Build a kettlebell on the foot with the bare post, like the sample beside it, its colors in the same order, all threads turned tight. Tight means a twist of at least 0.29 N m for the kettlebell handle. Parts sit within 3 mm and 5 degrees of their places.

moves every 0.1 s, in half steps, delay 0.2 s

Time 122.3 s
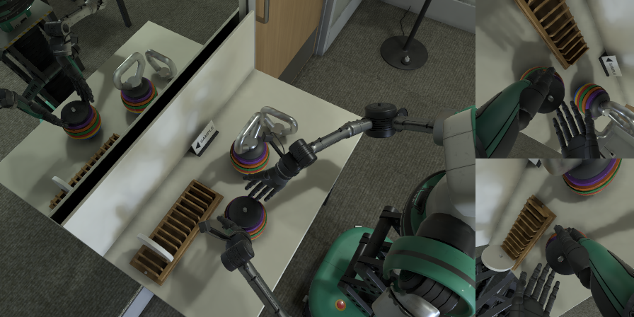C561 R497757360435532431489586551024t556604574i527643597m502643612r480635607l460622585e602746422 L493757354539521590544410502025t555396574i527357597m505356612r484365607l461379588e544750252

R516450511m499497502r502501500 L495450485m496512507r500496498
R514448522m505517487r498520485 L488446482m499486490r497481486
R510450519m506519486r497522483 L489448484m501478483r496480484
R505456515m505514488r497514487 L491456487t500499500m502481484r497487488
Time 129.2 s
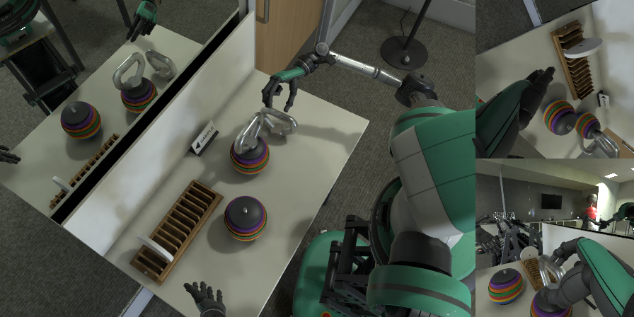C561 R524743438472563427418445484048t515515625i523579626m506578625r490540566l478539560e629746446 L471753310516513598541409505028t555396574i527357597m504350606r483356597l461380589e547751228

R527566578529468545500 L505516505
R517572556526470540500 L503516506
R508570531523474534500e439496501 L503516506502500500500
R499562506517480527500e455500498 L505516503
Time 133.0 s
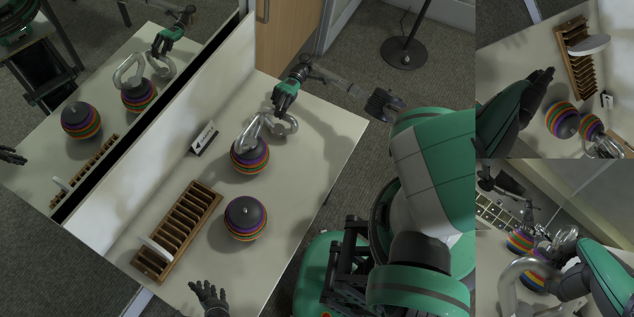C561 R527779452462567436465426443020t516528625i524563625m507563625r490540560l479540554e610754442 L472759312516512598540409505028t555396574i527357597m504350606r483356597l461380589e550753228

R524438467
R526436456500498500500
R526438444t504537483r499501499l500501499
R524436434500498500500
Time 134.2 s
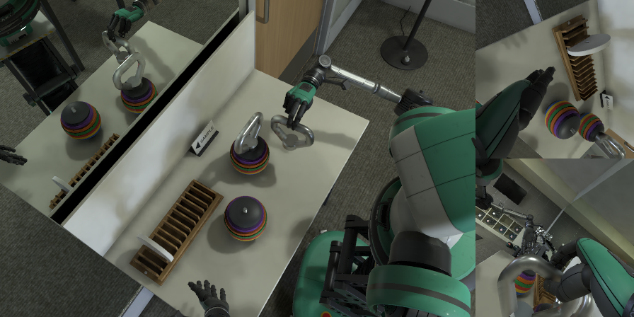C561 R532747415463568437465426442020t516529625i523564625m507563625r490543556l478542551e632754439 L472759312516512598541409505028t555396574i527357597m504350606r483356597l461380589e550753228

R452468420498502502500e461496511
R446472423
R441476424500504500500
R439480426t502536483
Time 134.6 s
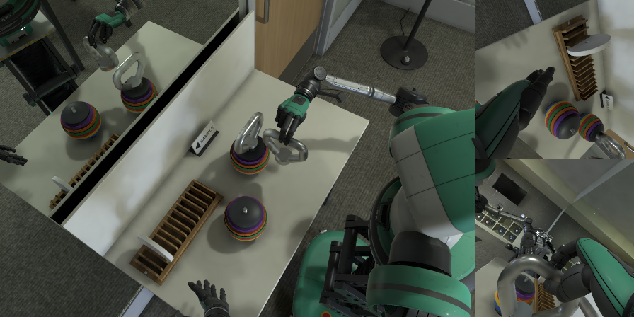C561 R525742400462567436465426442020t516529625i523564625m507563625r490543556l478542551e627753441 L472759312516512598541409505028t555396574i527357597m504350606r483356597l461380589e550753228

R437486427
R435490429498502502500
R436494431500504502500
R442498434500504502500
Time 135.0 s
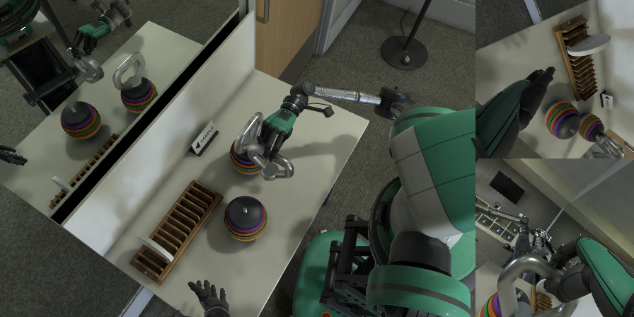C561 R511738382462568437464426443020t515528624i523563625m507563625r490543556l478542551e610755441 L472759312516512598541409505028t555396574i527357597m504350606r483356597l461380589e550753228

R450502440
R457506445
R467508453e460504483
R474508458e469504488
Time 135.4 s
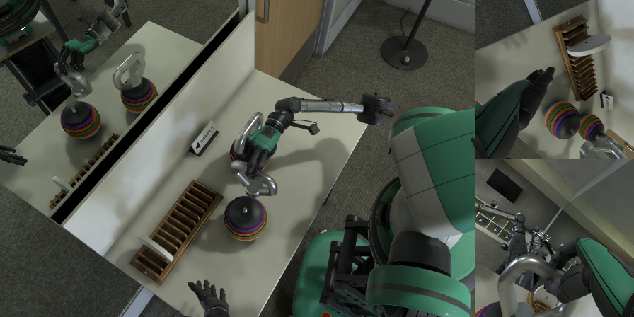C561 R500739369461567437464426443020t515528624i523563625m507563625r490543556l478542551e597757437 L472760312516512598541409505028t555396574i527357597m504350606r483356597l461380589e550753228

R481508467e477504488
R487506474e484504489
R495502485
R499498494
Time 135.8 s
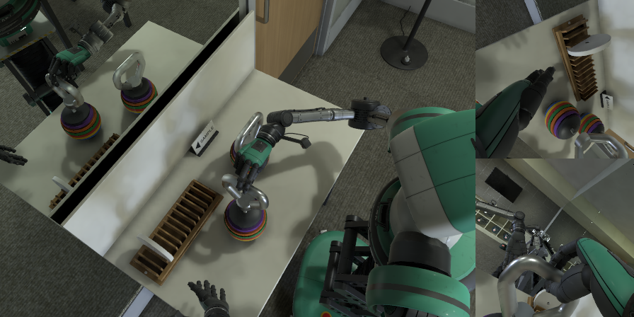C561 R495741361461567437464426443020t515528624i523563625m507563625r490543556l478542551e592758434 L472760312516512598540409505028t555396574i527357597m504350606r483356597l461380589e550753228

hold
hold
hold
R502496502
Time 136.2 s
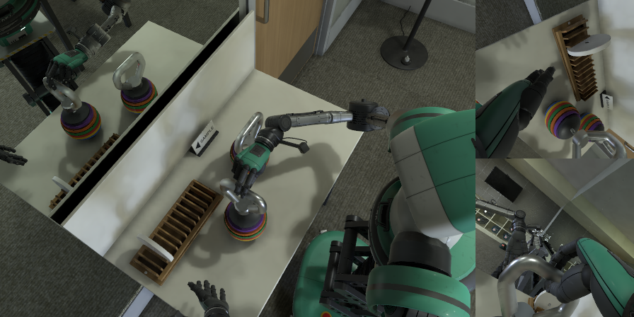C561 R494742359461567437464426443020t515528624i523563625m507563625r490543556l478542551e592758433 L472759312516512598541409505028t555396574i527357597m504350606r483356597l461380589e550753228

hold
R504500499
R506502499
R508504498
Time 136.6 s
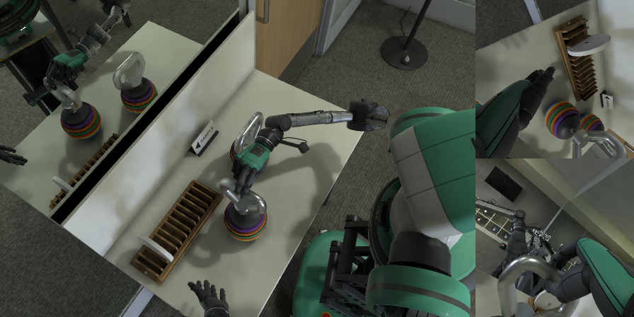C561 R494742359461567437464426443020t515528624i523563625m507563625r490543556l478542551e592758434 L472760312516512598540409505028t555396574i527357597m504350606r483356597l461380589e550753228

R508504498
R506508499
R502508500
R502508500
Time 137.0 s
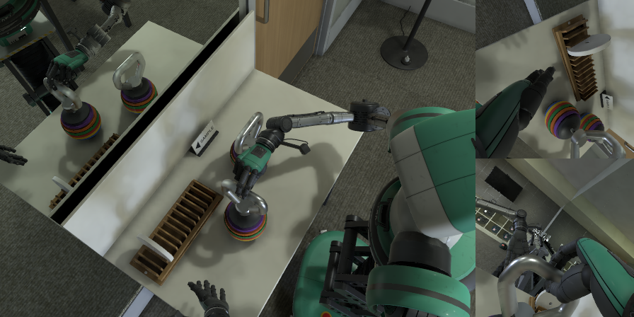C561 R495744359460567437464426443020t515528624i523563625m507563625r490543556l478542551e593759433 L472759312516512598541409505028t555396574i527357597m504350606r483356597l461380589e550753228

R502506500
R502508502
R502506502
R502508502
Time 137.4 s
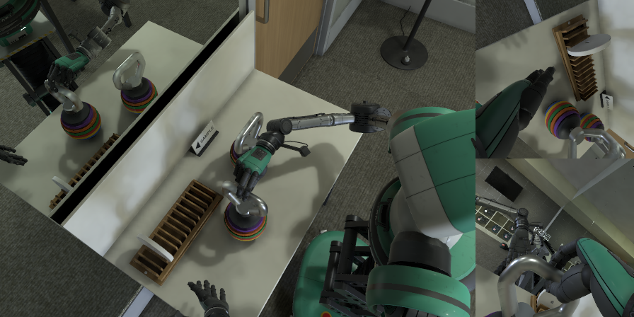C561 R495746359460567437464426443020t515528624i523563625m507563625r490543556l478542551e594760433 L472760312516512598540409505028t555396574i527357597m504350606r483356597l461380589e550753228

R502506500
R502504500
R500502502
R501500504
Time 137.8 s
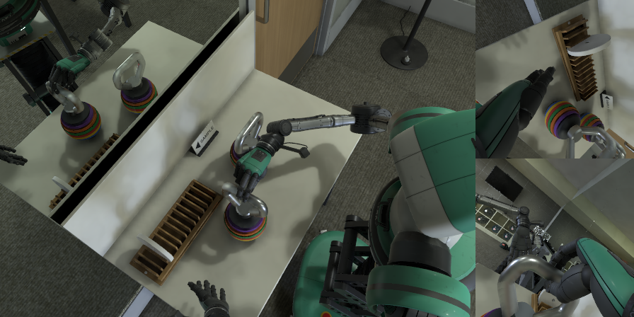C561 R495748358461567437464426443020t515529624i523564625m507563625r490543556l478542551e595761432 L472759312516512598541409505028t555396574i527357597m504350606r483356597l461380589e550753228

R500496502
hold
hold
hold
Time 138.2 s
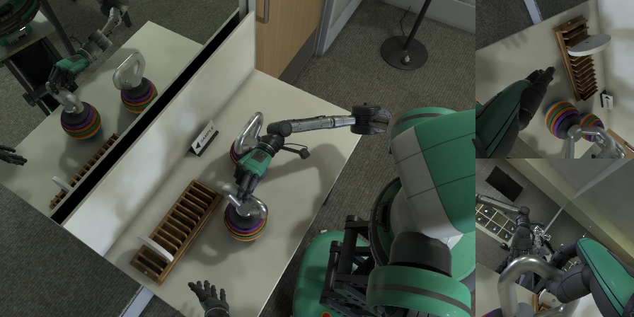C561 R495748358460567437464426443020t515529624i523564625m507564626r490543556l478542551e594761432 L472759312516512598541409505028t555396574i527357597m504350606r483356597l461380589e550753228

R501496504
hold
R500500502t503531488i498487495m499486494
Rt501514496i499494498m499494497
Rt500499500i500501500m500501500
Rt500499500i500501500
Rt500499500i500501500m500501500
R500500502t500499500i500502500m500502500
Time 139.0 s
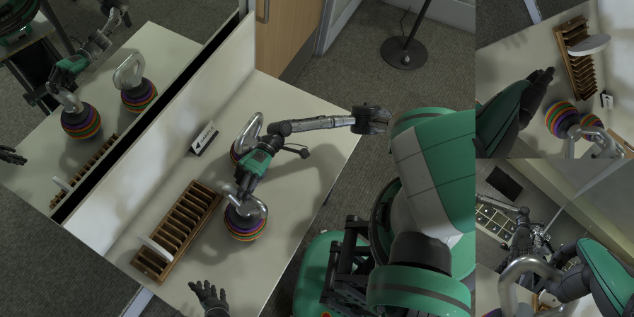C561 R495748358460567437464426443023t515527624i523565625m506565626r490543556l478542551e595761432 L472759312516512598541409505028t555396574i527357597m504350606r483356597l461380589e550753228

R500500502t500496500i500504500m500504500
Rt500491500i500509500m500509500r500499502l500499501
Rt500487500i500514500m500513500r500498506l501498505
Rt500485500i500516500m500515500r500498504l501497505
Rt500490500i500510500m500510499r500499506l501499505
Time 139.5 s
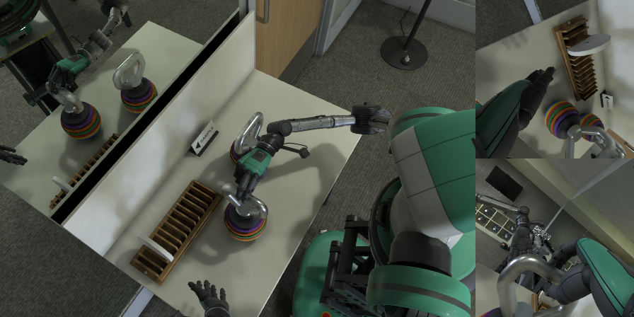C561 R495748359460567437464426443038t515520624i523573626m507573626r490542557l478541551e595761432 L472759312516512598541409505028t555396574i527357597m504350606r483356597l461380589e550753228

Ri500504500r500499505l500500504
hold
Rr500500502l500500502
R500498502r500500501
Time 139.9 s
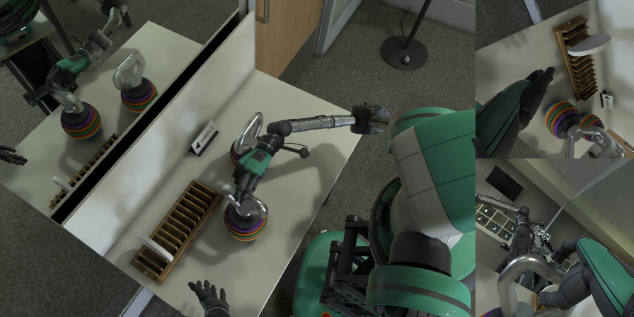C561 R495748359460567437464426443062t515508625i523585626m507585625r490540564l479539558e595761432 L472759312516512598541409505028t555396574i527357597m504350606r483356597l461380589e550753228

R508476509506502497500
R518448519513502491500
R525452512518500488500
R524478495518500488500
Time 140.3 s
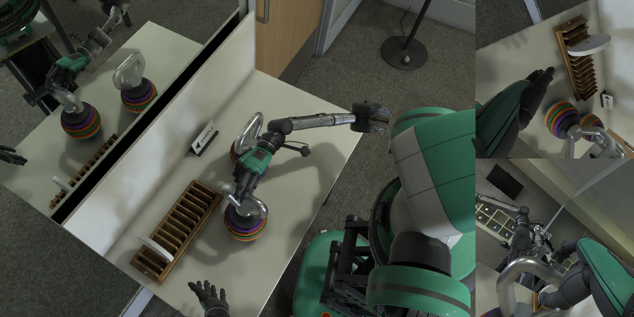C561 R497744361462571441462429441063t515508624i523585626m507585625r490540566l479539559e594757436 L472759312516512598541409505028t555396574i527357597m504350606r483356597l461380589e550753228

R520498478518500488500
R518502466516500489500
R513502461511500494500
R508500458
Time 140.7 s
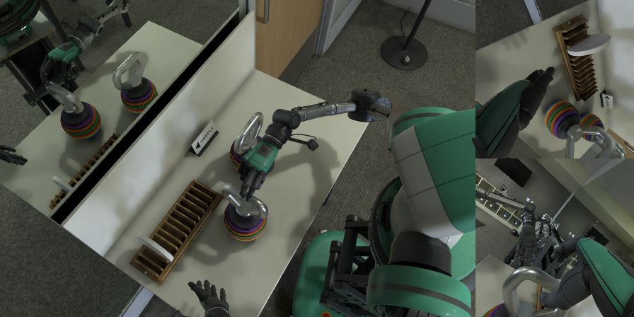C561 R501742358468581450456441432063t515508624i523585626m507585625r490540566l479539559e591751439 L472759312516512598541409505028t555396574i527357597m504350606r483356597l461380589e550753228

R498498456500502500500
R486500450
R464500450500502500500
R442502452500502500500
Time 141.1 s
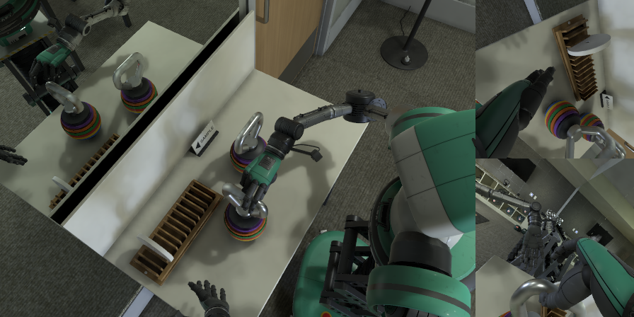C561 R501742349468582452455443432064t515506624i523585626m507585625r490540566l479539559e586751436 L472759312516512598541409505028t555396574i527357597m504350606r483356597l461380589e550753228

R419500481500504500500t499503500
R405500516
R424500561500504502500t497503500
R457500596500506502500t494502500
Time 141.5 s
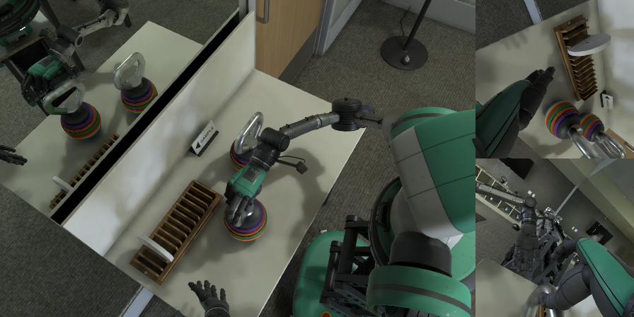C561 R486742344468582453453443432062t520508625i523585626m507585625r490540566l479539559e574750429 L472759311516512598541409505028t555396574i527357597m504350606r483356597l461380589e550753228

R511504602t493499500
R559502584498504500500t497498500
R592500533500504502500t500498500e586500555
R601498483500504500500t502498500
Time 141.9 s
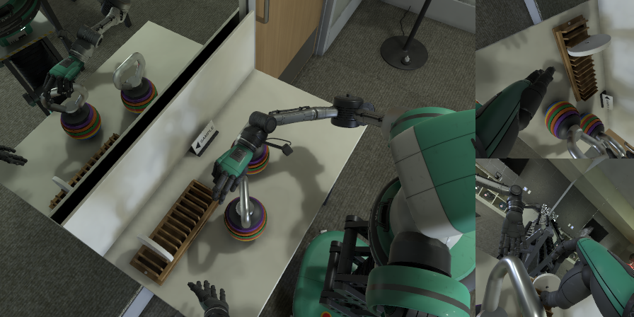C561 R486742362466582454451443434060t513510625i523585626m507585625r490540566l479539559e581750435 L472760312516512598540409505028t555396574i527357597m504350606r483356597l461380589e550753228

R575500435500502500500
R537500405500502498500t506498500
R482500406500504498500
R435500425500504500500t503500500
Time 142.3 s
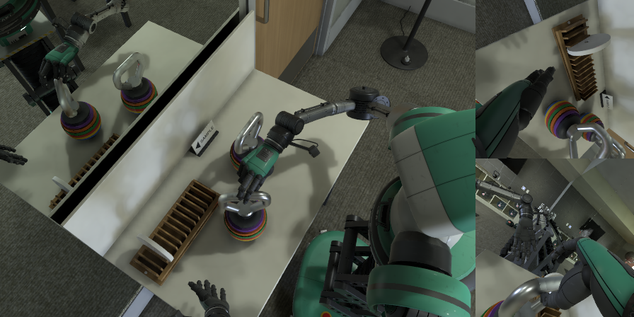C561 R500743353465582455450443435063t514507625i523585626m507585625r490540566l479539559e589751438 L473759312516512598541409505028t555396574i527357597m504350606r483356597l461380589e550753228

R407500473500504500500
R405500522500504500500t500503500
R434500570
R473502601500504502500t495502500
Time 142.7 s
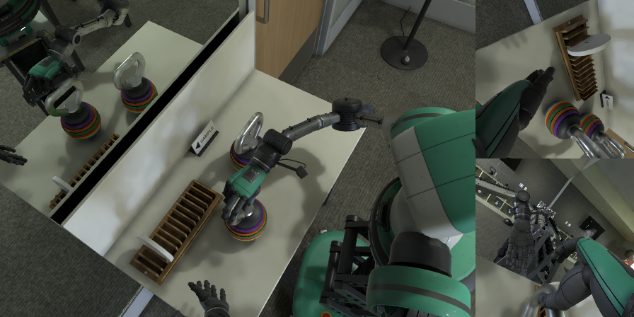C561 R485742345465582456447443437063t521507625i523585626m507585625r490540566l479539559e575750429 L472759311516512598541409505028t555396574i527357597m504350606r483356597l461380589e550753228

R524504601500506502500t492498500
R570504578t493496499
R594500523500504502500t498498500
R596500469
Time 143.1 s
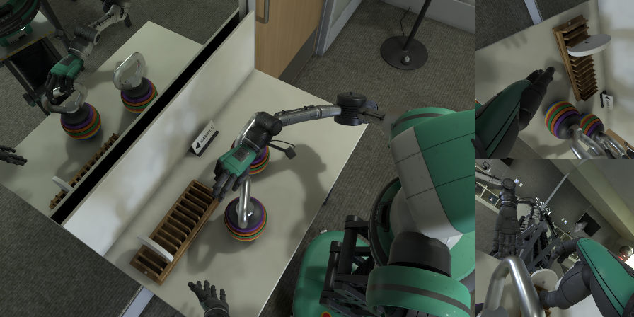C561 R487743363462582457446443439061t514509624i523585626m507585625r490540566l479539559e584749437 L472760312516512598540409505028t555396574i527357597m504350606r483356597l461380589e550753228

R565500424500502500500t501500500
R524502400500502498500t506499500
R469500410500504498500t505500500
R427500437500504500500t504501500
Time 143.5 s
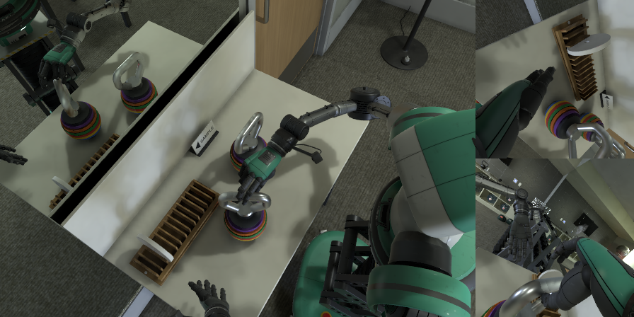C561 R500743355461582458445443439063t512508624i523585626m507585625r490540566l479539559e591750440 L473759312516512598541409505028t555396574i527357597m504350606r483356597l461380589e550753228

R406500488498504500500
R409500536498504500500
R444500580500506502500
R485500605500506502500t493501501
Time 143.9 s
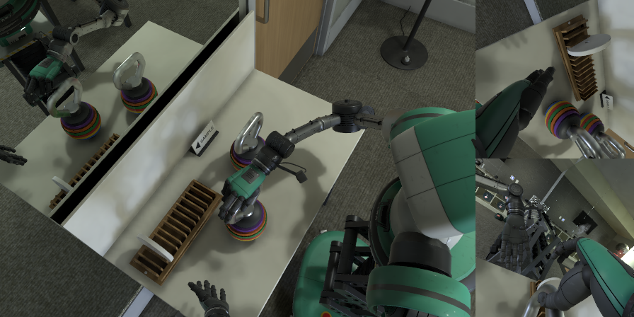C561 R483743346461582458442443441062t522508624i523585626m507585625r490540566l479539559e576752429 L472759311516512598541409505028t555396574i527357597m504350606r483356597l461380589e550753228

R537506597500504502500t492497500
R578504566500502502500t493496500
R597500508500502500500t498498500
R593498456500504500500t500499500
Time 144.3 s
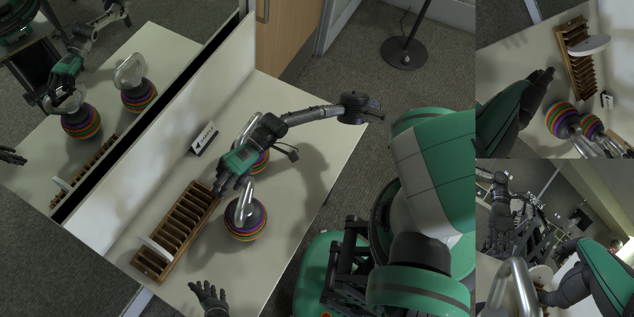C561 R487743364458582460441443443062t514509625i523585626m507585625r490540566l479539559e587750438 L472760312516512598540409505028t555396574i527357597m504350606r483356597l461380589e550753228

R553500416
R509502398500502498500t506500500
R455500415500504498500t505500500
R416500447500504500500t504501500
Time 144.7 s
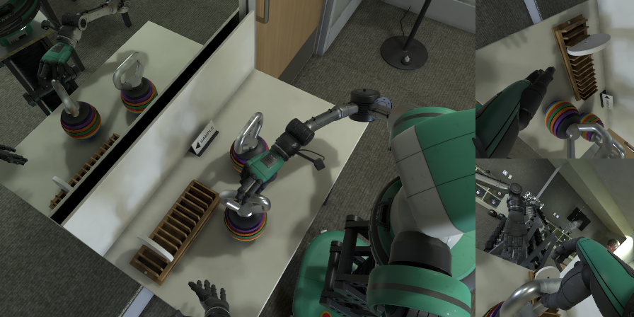C561 R499743351457582461440443445063t513507624i523585626m507585625r490540566l479539559e589753436 L473759312516512598541409505028t555396574i527357597m504350606r483356597l461380589e550753228

R405500502500504500500
R416500551500504500500t500503500
R456500588498506502500t499502500
R500502608t493500500
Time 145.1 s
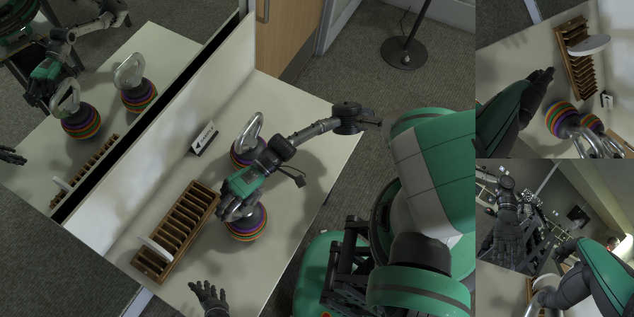C561 R482743348458582462438443446062t522509624i523585626m507585625r490540566l479539559e576753429 L472759311516512598541409505028t555396574i527357597m504350606r483356597l461380589e550753228

R542506592500504502500t492497500
R570504558t494496500
R576500516500502500500t499498500
R571500488
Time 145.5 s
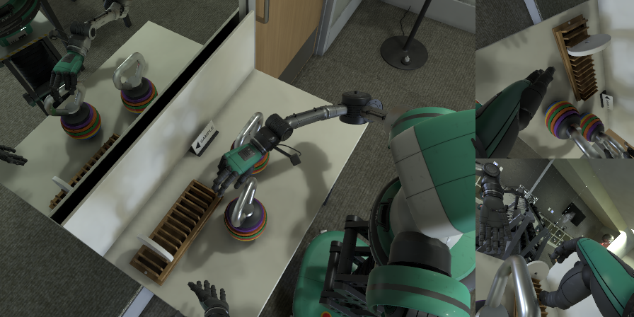C561 R487744365455582464436442449061t514509625i523585626m507585625r490540566l479539559e588750438 L472759312516512598541409505028t555396574i527357597m504350606r483356597l461380589e550753228

R552500474
R535500471500502500500
R521500480
Rt503500500
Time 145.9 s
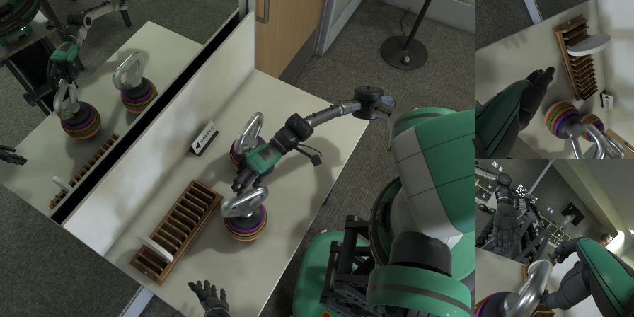C561 R497744362455582464436442449062t513508624i523585626m507585625r490540566l479539559e595751441 L472759312516512598541409505028t555396574i527357597m504350606r483356597l461380589e550753228

hold
R500500500t501500500
R500500498502500498500
R495502495508498490500
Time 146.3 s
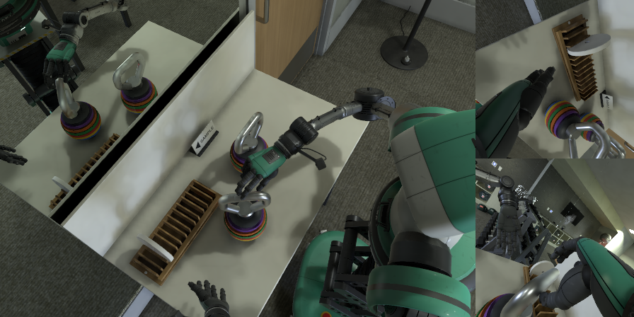C561 R499744360454582465436442450062t515508624i523585626m507585625r490540566l479539559e596752440 L472759312516512598541409505028t555396574i527357597m504350606r483356597l461380589e550753228

R490504492515498481500
R488506490519498474500
R486506492521498472500t500501500
R487506494521500473500
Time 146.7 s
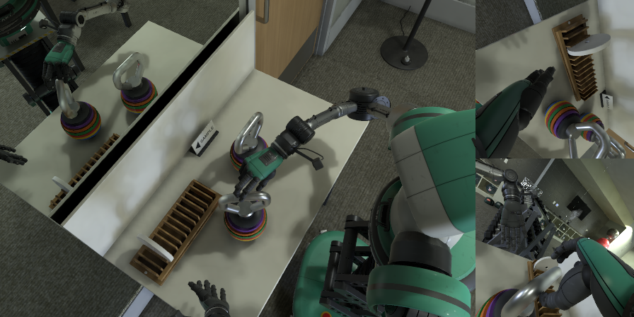C561 R498745360462588470431452445063t515507624i523585626m507585625r490540566l479539559e591750440 L472759312516512598541409505028t555396574i527357597m504350606r483356597l461380589e550753228

R489506494521500473500
R489508494521500473500
R489508494521500473500
R489510494521504473500
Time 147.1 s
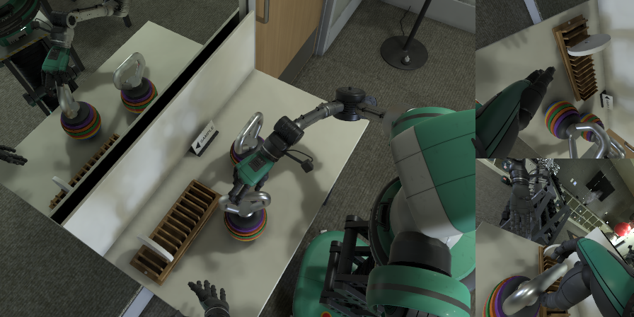C561 R496747359483598486424478439063t515508624i523585626m507585625r490540566l479539559e575744435 L472759312516512598541409505028t555396574i527357597m504350606r483356597l461380589e550753228

R491510496521508473500
R494508499515526481500
R498502500506548491500m499499501
R500500502502570498500
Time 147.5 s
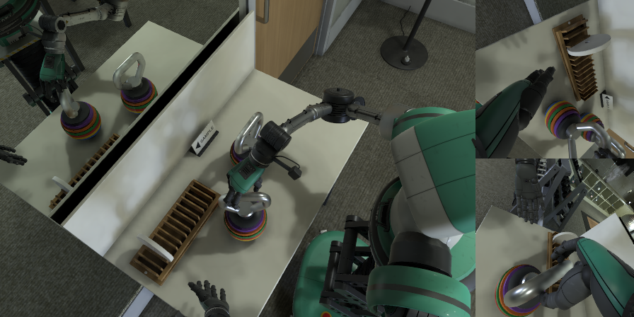C561 R495749358500600500418500443063t515508624i523585626m507586625r490540566l479539559e565738429 L472759311516512598541409505028t555396574i527357597m504350606r483356597l461380589e550753228

R502500502500584500500
R500500500500592502500m499497500
R500500500500596502500
R500498498502592500500e458480451
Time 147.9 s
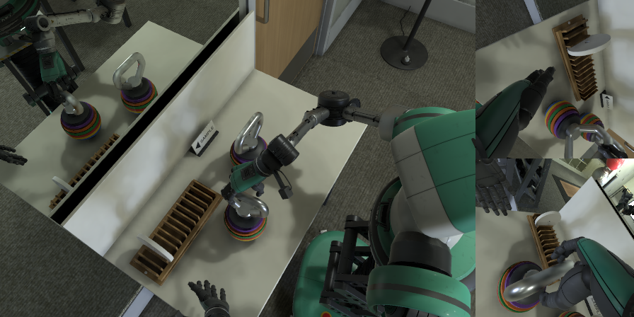C561 R495749359501600500400501495063t515508624i523585626m506587626r490540566l479539559e561738425 L472759312516512598541409505028t555396574i527357597m504350606r483356597l461380589e550753228

R502500502502586500500m498495499e458458461
R503500506502578500500t504503500i500499500m497497499e461426477
R503498507500570498500t508510500i500496500m496494499r500500498l500500499e465394488
R504498509500564498500t511517500i499492500m494489499r500500497l501500497e471388489
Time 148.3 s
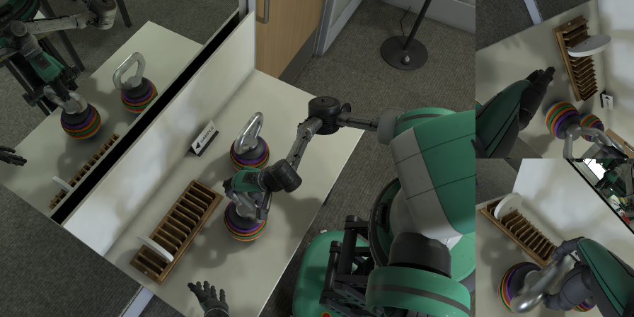C561 R494749357500600500411500546065t506508624i524585626m512590626r490540566l479539559e555734418 L472760311516512598540409505028t555396574i527357597m504350606r483356597l461380589e550753228

R504498509500558500500t513518500i499492500m492487499r500500497e478404482
R504498511500552498500t514512501i499497500m491488500r500500497l501501497e486428478
R504496511500546498500t516506502i500502500m490489500r500500497e489444476
R506496511500538498500t514504502i500504500r500500497l500500498e492458477
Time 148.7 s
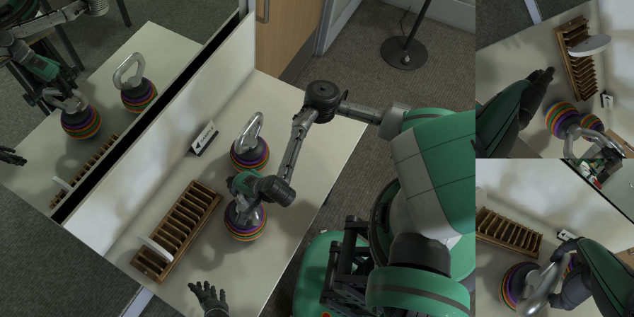C561 R494749357500600500436500577057t501513623i523577626m516592625r490540562l479540556e549711414 L472760311516512598540409504028t555396574i527357597m504350606r483356597l461380589e550753228

R508498511500532498500t514502502i501505500m490491500r500500497l500500498e492472479
R508498509500522498500t513502501r500501498l500501498e495484487
Rt511502501i500504500m491492500r500501500l500501500
Rt510504501i500502500m492492499l500500501
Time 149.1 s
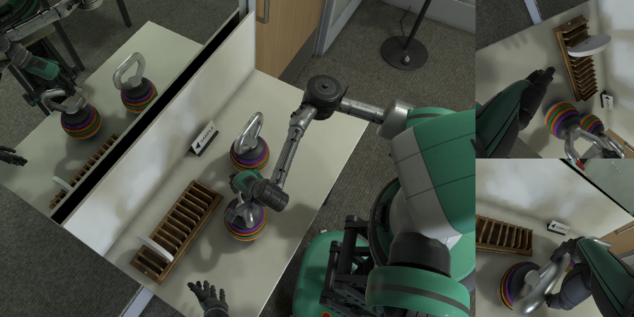C561 R494749358500600500450500587062t505509624i524581626m515591626r490540559l479540553e548704411 L472760311516512598540409505028t555396574i527357597m504350606r483356597l461380589e550753228

R507498507500508498500t508506501m493492499
R507498505t507507500i500499500m494491499
R507498503500496498500t506504500i500502500m495494499r500500501e503488504 L501490496
R507496503500484498500t505496501i500508500m496500500r500500502l500500502e509474515 L498480490
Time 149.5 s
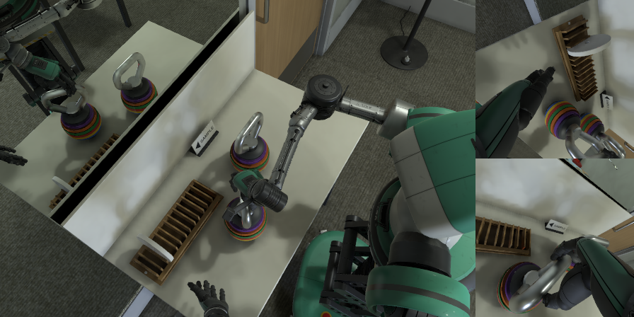C561 R494749358500600500451500587062t510509624i524582626m512590626r490541560l478540554e548704411 L472760312516512598540409505028t555396574i527357597m504350606r483356597l461380589e550753228

R507494503500474500500t504490501i500513500m496505500e514462522 L495468485
R506492501500468500500t503489500i500511500m497506500r500500502l501498503e517460523 L492462481
R504470501500466498500t501493499m497505499r500500502l501498503e523444524 L489454476
R504444501500468500500m497503499e529436523 L486452472
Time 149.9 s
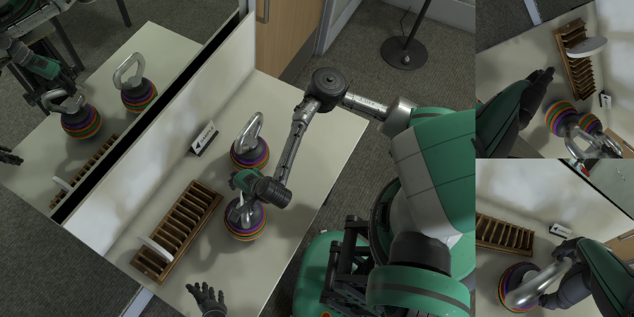C561 R495748359499600501437499578079t515500625i524594626m508594626r490541562l479540556e550698415 L471754309516512598540409505028t555396574i527357597m504350606r482356597l461380589e548751227

R522424506506470509500m498501500r499500502e534442530 L484452470
R546418516514472520500l500501501e542450539 L486450470
R562422525521478526500m500499500r500500502e546450538 L489452474
R568436526524482530500e555436532 L490460478
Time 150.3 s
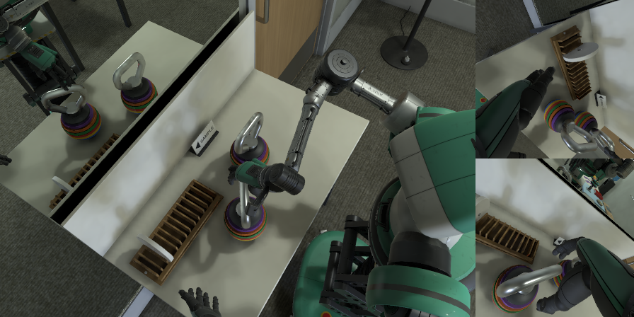C561 R499735360493600505422491562084t515497624i524596626m506597625r490541564l479539559e557686421 L468744303516512598541409505028t555396574i527357597m504350606r483356597l461380589e545747226

R557448522519486527500r500499501e552442525 L490468481
R544464516514490520500e540462519 L493478485
R524480510508494511500 L497486493
R509492504505498503500
